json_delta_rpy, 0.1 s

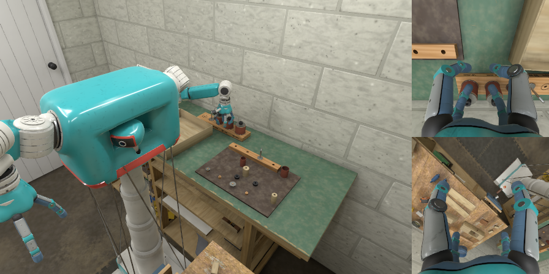R 298 -379 454, 1 -9 -100, 2 100 -9, 126, tips 0 -73 123, 72 0 123, 0 72 123, -72 0 123. L 32 622 135, 0 0 -100, -71 -71 0, 47, tips 0 30 123, 30 0 123, 0 -30 124, -30 0 123. Base. Camera 775 -360 901, -55 61 -58, 75 66 -1

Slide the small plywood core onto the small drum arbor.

{"left": {"position": {"x": 19.9, "y": -11.7, "z": 0.0}}}
